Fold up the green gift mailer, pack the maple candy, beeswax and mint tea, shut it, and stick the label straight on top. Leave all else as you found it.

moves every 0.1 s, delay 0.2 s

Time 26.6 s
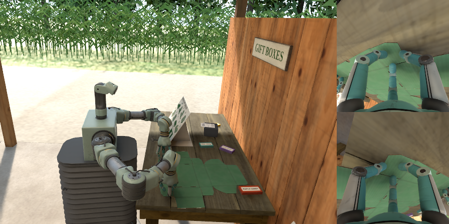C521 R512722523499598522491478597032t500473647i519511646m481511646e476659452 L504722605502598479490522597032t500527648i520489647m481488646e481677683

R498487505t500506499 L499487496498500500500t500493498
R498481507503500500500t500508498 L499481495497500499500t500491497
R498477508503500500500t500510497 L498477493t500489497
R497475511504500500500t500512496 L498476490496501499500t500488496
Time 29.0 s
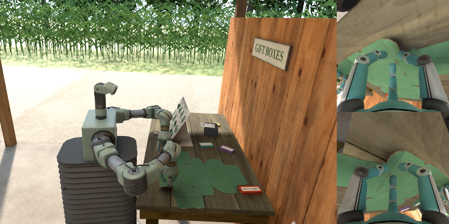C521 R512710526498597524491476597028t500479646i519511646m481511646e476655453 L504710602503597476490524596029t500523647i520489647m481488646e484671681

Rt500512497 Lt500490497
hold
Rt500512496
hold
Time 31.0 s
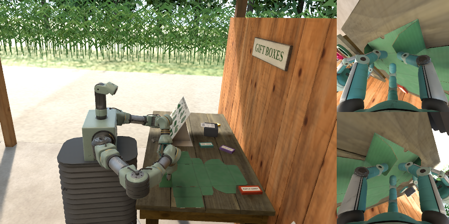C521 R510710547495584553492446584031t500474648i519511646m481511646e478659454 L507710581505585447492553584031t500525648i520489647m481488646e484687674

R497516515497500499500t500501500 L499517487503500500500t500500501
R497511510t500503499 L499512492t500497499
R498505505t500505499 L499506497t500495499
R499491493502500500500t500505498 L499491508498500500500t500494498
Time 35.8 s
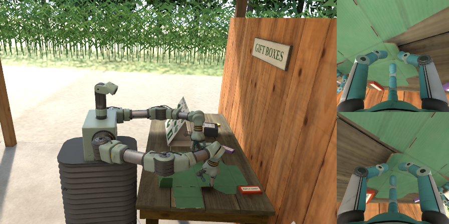C521 R566710531498597525491475596028t500479645i519511646m481511646e505655485 L559710607503597476490525596028t500521645i520489647m481488646e495661654

R497496515510501501500t500508498 L500496486491502500500t500492498
R496492521514501502500t500508498 L501492480487502500500t500492498
R496491525517501502500 L502491475484502499500t500492498
R496495528517500502500 L502495473483502499500t500494498
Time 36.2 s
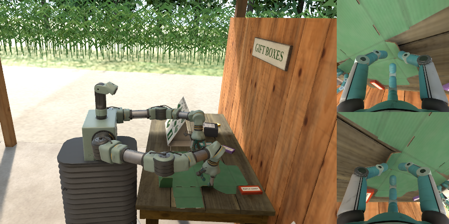C521 R566708533499595530492470595028t500480646i519511646m481511646e504655484 L559708605503595470491530595028t500521646i520489647m481488646e495661654

R497500526516500502500t500499501 L502499474483501500500t500500501
R498497522515500501500t500493502 L500499476484500500500t500505502
R496496521513500500500t500492502 L498496479486500499500t500507502
R495499521510500500500t500493502 L497500480489500499500t500507502
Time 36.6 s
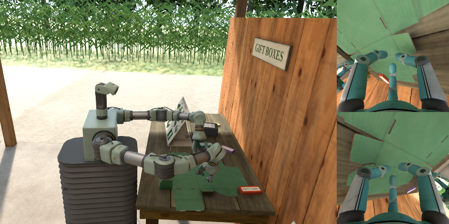C521 R566707542496589546493453588025t500484645i519511646m481511646e504658483 L561707596503589455492546589024t500515645i520489647m481488646e495665653

R496504523 L498504480493500499500t500505501
R497509524 L499509478
R498513524 L500512477
R498514523499500500500 L499515478501500500500
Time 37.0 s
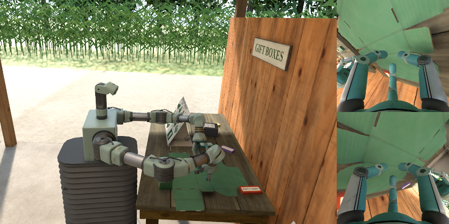C521 R564708548495584554493446584029t500477646i519511646m481511646e504661484 L561708590504584446493554584029t500522646i520489647m481488646e495669651

R498515521497500500500 L499515479503500500500
R497516519496500500500 L498516482504500500500
R497517516496500499500 L499517486504500500500
R498514511 L498515490
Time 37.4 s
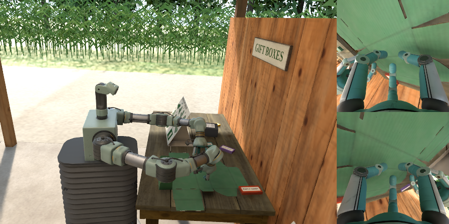C521 R564713555495585552493448585029t500477646i519511646m481511646e506663487 L562713583504585448493552585029t500523646i520489647m481488646e496670645

R498508507
R499497498500500500500 L497497504499500499500
R499482488503500500500 L497481516497500499500
R500472476504500500500 L497469528495500499500
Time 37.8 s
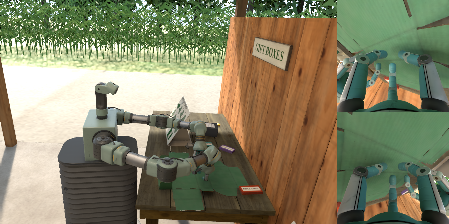C521 R564717558496586550493450586029t500477646i519511646m481511646e507665489 L562717580504586450493550586029t500523646i520489647m481488646e496672641

R500468468504500500500e492487486 L496464536e498491528
R500468466502498499500 L493464536498504498500e497488527
R500467468500495498500 L488465529502511494500
R499472473495486495500 L481471515505522488500
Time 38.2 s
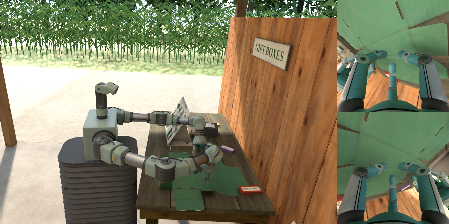C521 R564710550496584553493446584029t500477646i519511646m481511646e505663485 L562709588505584447493554584029t500523646i520489647m481488646e496670649

R498482480489475491500 L473482499509534482500
R496493487485465488500 L467493486512543477500
R495502491482460485500 L463501479514548474500
R495506493481457485500 L461506474514549474500
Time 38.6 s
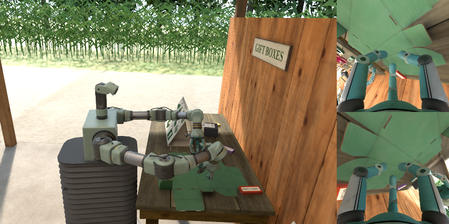C521 R565702541492589545471454584029t500477646i519511646m481511646e505657485 L555701591503588452528545585029t500523646i520489647m481488646e494664657

R495508494481457484500 L459511469515547475500
R495511494481457484500 L460519465514539480500
R495515495482459485500e503505506 L464526462512525486500
R495520496485466488500 L469532461510513492500
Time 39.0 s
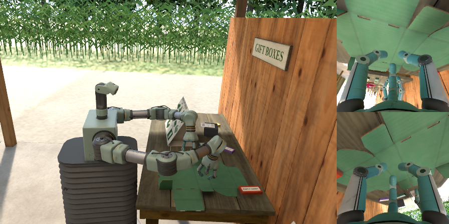C521 R564705538492597523428479566029t500477646i519511646m481511646e507656489 L543704582507594466576517563029t500523646i520489647m481488646e495662656

R496526498490478492500 L472535460508504496500
R497524499495489496500 L478530466507501498500
R498517500 L485519478
L492508490
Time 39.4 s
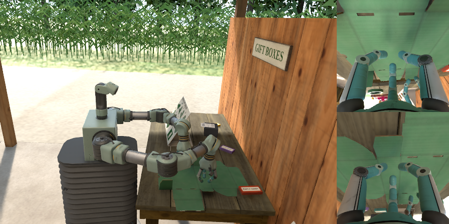C521 R563713536499600509410495543029t500477646i519511646m481511646e507660489 L535715569510596475583506555029t500523646i520489647m481488646e496665646

hold
hold
hold
hold
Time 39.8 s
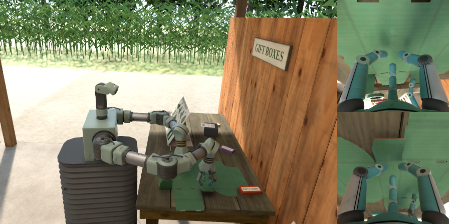C521 R563715536499600508410496543029t500477646i519511646m481511646e507661489 L533717567510597477583504556029t500523646i520489647m481488646e497666644

hold
R498502505499500500500 L516489520498500502500
R496506510497500500500 L533479540495499505500
R495510515496500500500 L547472559493492508500
R495512517495500499500 L549473566492484511500
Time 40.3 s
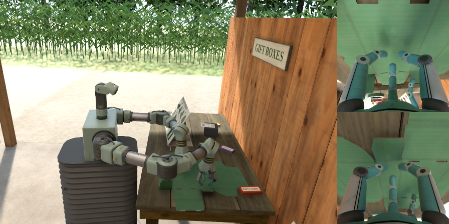C521 R563716537499600508410496543029t500477646i519511646m481511646e507661489 L537715571509597476583507556029t500523646i520489647m481488646e496664646

R495513517495500499500 L544481565493468515500
R495512515495500499500 L537488562494455518500
R495511511496500500500 L530496557496445520500
R496509507 L525500553497442520500
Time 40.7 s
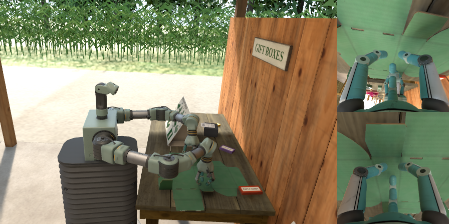C521 R561720542500600502410499543029t500477646i519511646m481511646e509662493 L551708591502595469563523574029t500523646i520489647m481488646e495661654

R497508504 L520508546498447518500
R499506502 L515516536498457514500
R499504501 L509522520498472509500
L504524505
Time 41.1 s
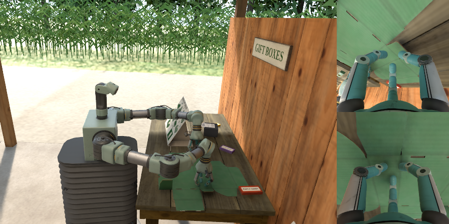C521 R561723544500600500410500543029t500478646i519512646m481512646e509664495 L558710607502594466506534594029t500523646i520489647m481488646e494663659

L501522492497495501500
Ri501500501m499500501 L500516486496499500500
L500506485495500500500
Rt500499501 L500495485495500500500
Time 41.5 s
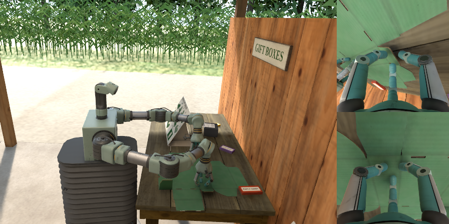C521 R561723544500600500410500543029t500478646i520512646m481512646e510664495 L559717607503593464493536593029t500523646i520489647m481488646e494668658

L500486485495500500500
L499481485495500499500
Rm498500501 L499479483494500499500e503498490
Rt500498501 L499479482493500499500
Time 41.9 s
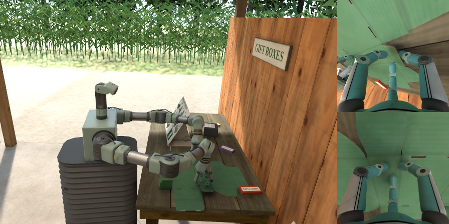C521 R561723544500600500410500543029t500478646i520511646m481511646e510664495 L560715602503591459492541591029t500523646i520489647m481488646e494668656

L499481479492500500500
L500483478491500500500
Rm497500501 L500488475492500500500t500499500
L500492473493500499500
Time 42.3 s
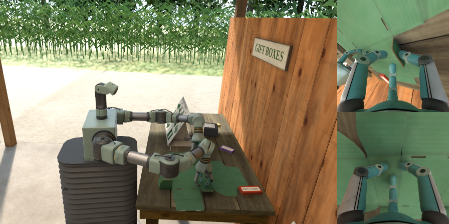C521 R561723544500600500410500543029t500478647i520511646m481511646e510664495 L560709595504588452493548587030t500524647i520489647m481488646e495668654

Rm497501501 L500498472t500498500
L500503472497500500500
L500507473499500500500
Ri501501501m496501501 L500511474500500500500t500498499
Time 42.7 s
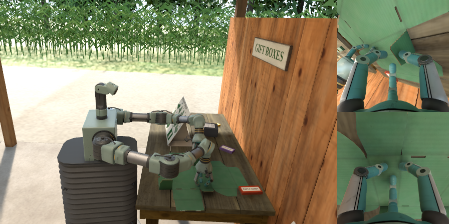C521 R561723544500600500410500543029t500478647i520511646m481511646e510664495 L561708586504584447493554584030t500524647i520489647m481488646e496669649

Rt500497501 L500514476502500500500
L499517479503500500500
L499518483504500500500
L499517487
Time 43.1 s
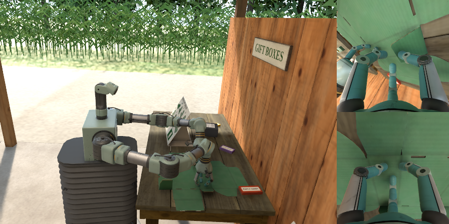C521 R561723544500600500410500543030t500477647i520511646m480511646e510664495 L562712579504585448493553585029t500522646i520489647m481488646e497670641

L499512492502500500500
L499505498
L498490510498500499500t500501500
L497476522496500499500
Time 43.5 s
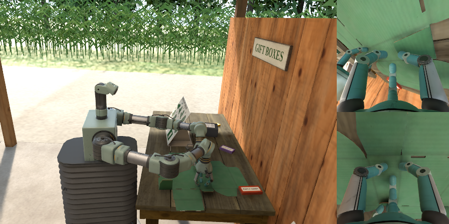C521 R561723544500600500410500543030t500477647i520511646m480511646e510664495 L562717575504587450493550586028t500522646i520489647m481488646e497671637

L497466533495500499500
L496464538496501499500t500501501
Rt500496501 L491465532500508496500
L486468522503516492500
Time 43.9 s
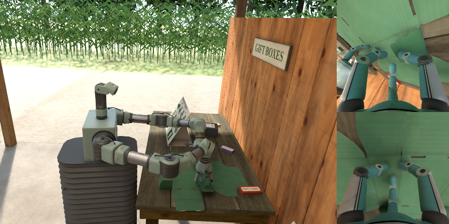C521 R561723544500600500410500543030t500477647i520511646m480511646e510664495 L561709583505584447494554584029t500523646i520489647m481488646e496669646

L477480506508529485500
L470492492511540479500
L464503481513547475500
L462508476514550474500
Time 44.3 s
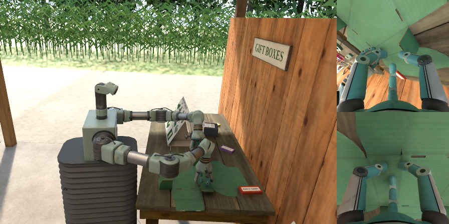C521 R561723544500600500410500543030t500477647i520511646m480511646e510664495 L555701587503587451521547586029t500523647i520489647m481488646e495664653

L460514471514548475500e502499494
Ri501502501 L460520467514543477500e502502489
Rt500498501m498502502e501504503 L463527463513531483500e503508480
Ri501502502 L467533461511518489500
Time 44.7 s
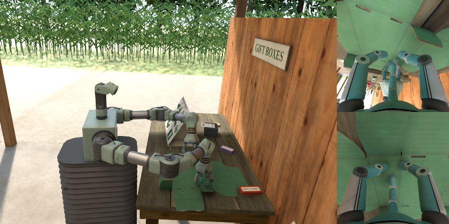C521 R561723544500600500410500543030t500477646i520511646m480511646e510664495 L544705578506593464572521566029t500523647i520489647m481488646e495663652

L471536460509508494500
Rm498502501 L475536462508502497500
L482526473
Ri501502501 L490514485
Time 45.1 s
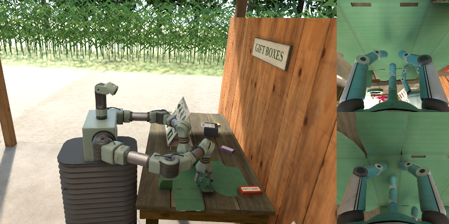C521 R561723544500600500410500543031t500476647i520511647m480511647e510664495 L535716566510596474583506555029t500523647i520489647m481488646e497666643

hold
Rt500499500
Rt500500501
Rt500501500
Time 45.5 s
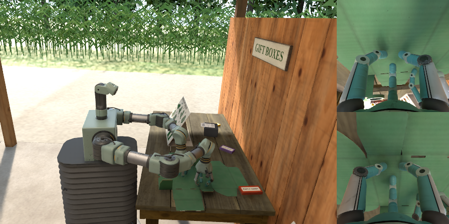C521 R561723544500600500410500543031t500476647i520511647m480512647e510664495 L533720562510597477583504555029t500523647i520489647m481488646e497668639

R499493493504501500500i501502500 L499500500
R500474481511502501500m498501500 L499501500
R502461469517510503500m499501500 L499502500
R504457461519523506500i500499500m501499500 L498502500
R504468460518536509500m502499500 L497503501
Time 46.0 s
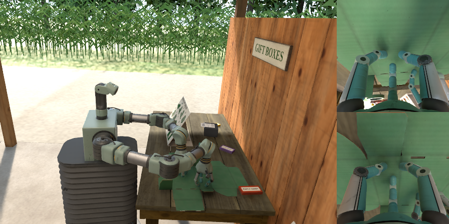C521 R561720541499600506410496544033t500476647i521513647m478513647e507662490 L533721562510597477583505555029t500523647i520489647m481488646e497668639

R506481463515544512500 L498504501
R506491466512548514500m501499499 L499504502
R506496468511549516500 L499504501
R505501469510547515500 L499505501
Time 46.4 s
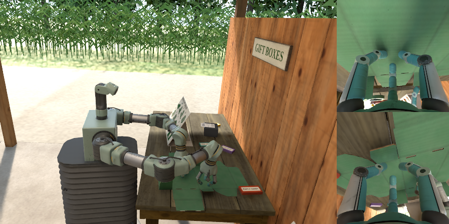C521 R563710530495597524428480567031t500477647i520512647m480512647e504660483 L533722562510597477583504555029t500523647i519489646m481488646e497669639

R505506472509543514500 L500506500
R503514480507533510500 L500506500
R501520493505520507500e498510498 Li503499502
R500522504504509503500e500510500 Li504499503
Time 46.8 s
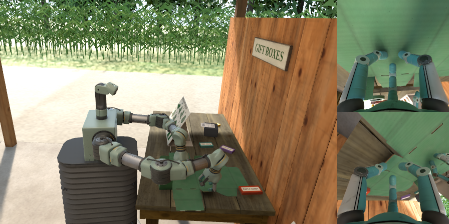C521 R566711520495592538480462590030t500477647i520512647m480511646e500661477 L532722562510597477583505555028t500523647i518489645m481488646e497669639

R499519513504502501500e503509504 Lt500501500i505499503
R499511516504500500500e503510505 Li506498503
R498500517504500500500e504506505 Li507498504
R499489516504500500500e502499504 Li508498504
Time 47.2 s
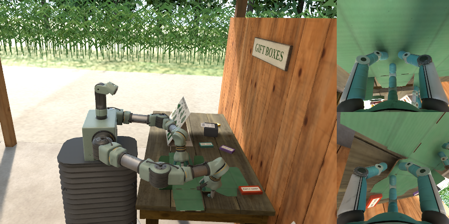C521 R566717521496590543493457590030t500477647i520512647m480511646e500664476 L533722562510597477583504555027t500522646i517489645m481488646e497669639

R498482516505500500500e503495504
R498479517505500500500 Li509497504
R498478519506500500500 Li510497505
R498480521506500500500
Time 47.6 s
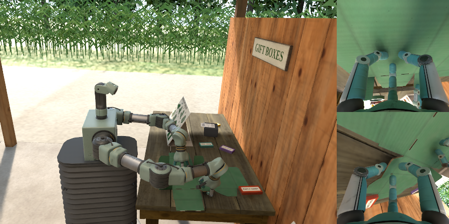C521 R565715526496588547493452588031t500476647i520512647m480511646e500663477 L532722562510597477583505555027t500523646i517490645m481488646e497669639

R498482524506500500500t500501499 Li511496505
R498486526 Li512496505
R498490529503500500500
R498496529t500502499 Li513496506
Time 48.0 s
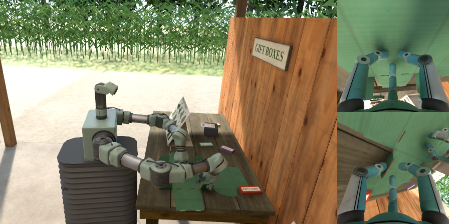C521 R565709532496585553493447584031t500476647i520512647m480511646e501662478 L533722562510597477583505555028t500523646i517490645m481488646e497669639

R498500530 Li514495506
R498505529
R498509528499500500500 Li515495505
R498513526498500500500t500502500
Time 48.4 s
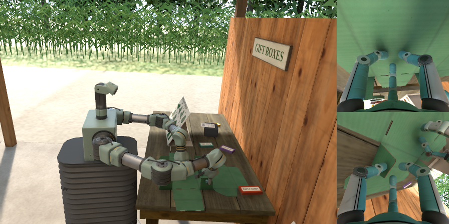C521 R564708541496584554493445584031t500476646i520512647m480511646e503662481 L533722562510597477583505555028t500523646i517490646m481488646e497669639

R497515524497500500500 Li516494506
R498517520497500500500
R498518517496500500500 Li517494506
R499516512
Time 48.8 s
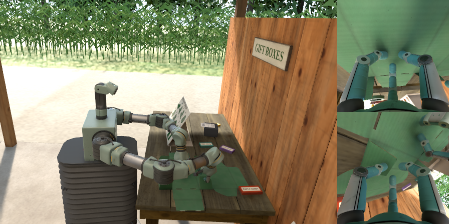C521 R564712549496585553493447585030t500478646i520512647m480511646e505664484 L533722562510597477583505555028t500523646i518489646m481488646e497669639

R499510507
R499497498501500500500 Li518493505
R500481485504500500500t500499500
R501469473505500500500 Li519493505
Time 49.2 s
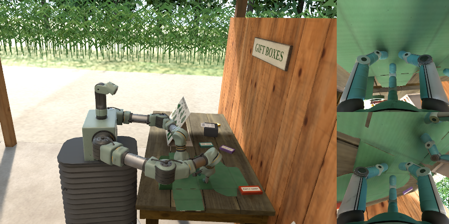C521 R563717553496586550493450586029t500478646i520512647m480511646e506666486 L533722562510597477583505555028t500523646i518489646m481488646e497669639

R501463464e492484486 Le500506499
R500465463500495498500e496481492
R499468467495486495500 Li519493506
R498478474490474491500 Li520492506
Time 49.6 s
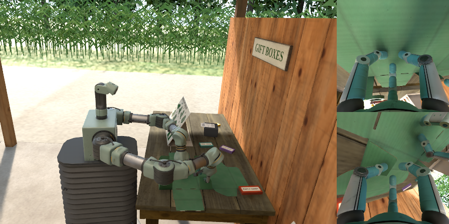C521 R564709545495584554494446584030t500478646i520512647m480511646e503661481 L533722561510597477583505555029t500523646i519489646m481488646e497669639

R497489482485463487500
R496500489481456484500
R496507492479452482500
R495511493478451482500 Li521492506
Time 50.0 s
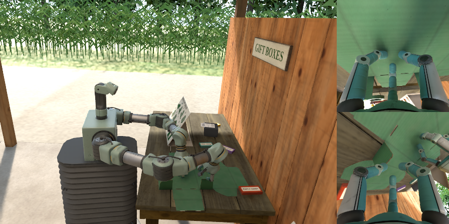C521 R564702536492589546471454584030t500477646i520512647m480511646e504657483 L533722561510597477583504555029t500523646i519489646m481488646e497669639

R495514493479450482500
R495520495482458485500
R496528497488471490500
R497527498493485494500 Li522492505
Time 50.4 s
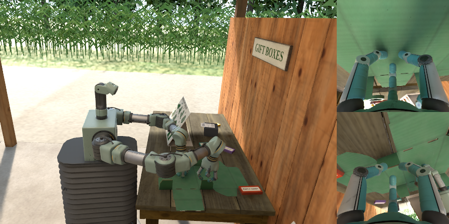C521 R563706532494598517420485558030t500477646i520512647m480511646e506658486 L533722561510597477583505555029t500523647i519489646m481488646e497669639

R498519499
hold
R499502501 Li523491506
hold
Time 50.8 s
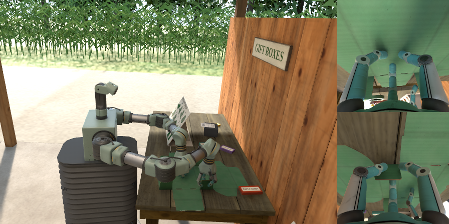C521 R562714531499600509409496542030t500477646i520512647m480511646e505663485 L533722561510597477583505555029t500523647i519489646m481488646e497669639

hold
R500499502t500503500i496497499m503498500 L498508502
R499498503t500504500i495497499m504498500e502497504 L498509502e499507500
R499498504t500504500i495497500m504498500 Le499510500
R499498504t500504500i496498500m504498500 L498510502i524491506
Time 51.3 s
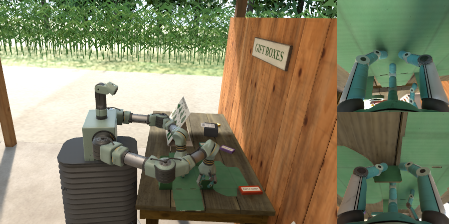C521 R562715531499600509409496542026t500479646i519511647m482510646e506663486 L533722561510597477583504555029t500523647i519489646m481488646e497669639

R499499504t500504500i496498500m504498500 L498511502
R500499504t500504500i495498500m504498500 L498512502
R500499504t500504500i496498500m504498500 L498513502i525491506
Rt500504500i496497500m504497500
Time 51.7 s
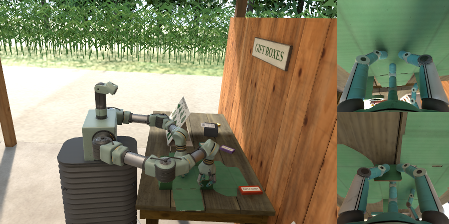C521 R562715532499600509409496542015t500484646i514508647m486508647e506662486 L533722562510597476583505555029t500523647i519489646m481488646e497669639

R499499503t500504500i495497500m504497500 L498514502i526491506
R499499503t500504500i495497500m504497500 L499515502
R499499504t500505500i499500500m501500500 L499515502i527490506
R500500504500501500500t500505500m500500499 L499516502
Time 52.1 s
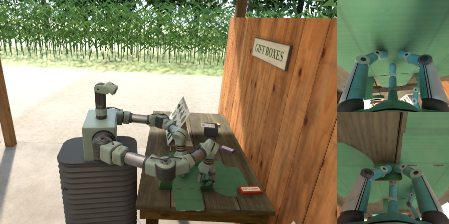C521 R562715533499600509409496542006t500489647i509505647m490506647e506662487 L533722562510597476583505555028t500523647i518489645m481488646e497670639

R500500503t500506500 Li529490507
R499500502t500505497i492495496m509495496
R495499501500500496500t500512492i481489488m520489488 Li530491507
R491498500500500491500t500519485i473484478m529484478
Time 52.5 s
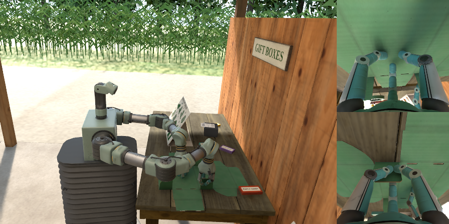C521 R562715534500600509410496543004t500493648i509505647m489506647e506662487 L533722562510597476583505555028t500523646i517488645m481488646e497670639

R487497499501500486500t500522485i473485477m530484476
R483497500501500484500 Li531491507
R481498500501500483500t500521486m529485477
R478500501501499484500 Li531492507
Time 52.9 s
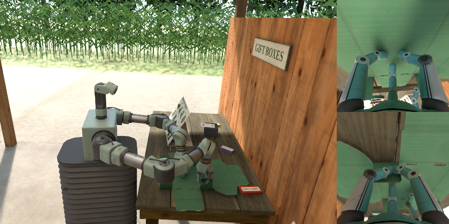C521 R560714534509599509410504543000t500493646i505502645m491503646e502664480 L533722562510597477583505555028t500523646i517488645m481488646e497670639

R477503500501499488500
R477506500
R477509500
R478512500 Li531493507
